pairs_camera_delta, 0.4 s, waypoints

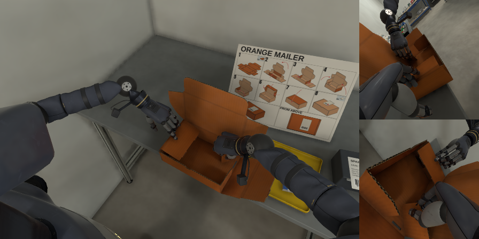R 166 125 868, 22 34 91, -90 -29 33, 0, tips 26 38 123, 20 49 125, 4 41 121, -12 42 120, -25 48 109. L -58 47 912, 24 65 72, -84 -24 49, 67, tips 15 -4 125, 22 -101 126, 5 -70 121, -11 -76 120, -28 -91 109. Base. Camera 1675, -7 -63 -78

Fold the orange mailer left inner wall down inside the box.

R: position x=-2 y=+2 z=+5 rotation rx=+0.2 ry=-0.5 rz=-0.1 thumb thumb_x=-6 thumb_y=+33 thumb_z=-17 index index_x=-2 index_y=-19 index_z=-10 middle middle_x=+0 middle_y=+0 middle_z=+0 ring ring_x=+1 ring_y=-1 ring_z=-1 little little_x=-3 little_y=+1 little_z=+1 | L: position x=+4 y=+7 z=+4 rotation rx=+0.2 ry=-1.0 rz=+1.4 grip=+11 thumb thumb_x=-1 thumb_y=+2 thumb_z=-1 index index_x=-1 index_y=+13 index_z=-1 middle middle_x=-1 middle_y=-31 middle_z=+4 ring ring_x=-1 ring_y=-22 ring_z=+2 little little_x=+0 little_y=-2 little_z=-1 | base forward=+0 left=+0 turn_left=+0.0
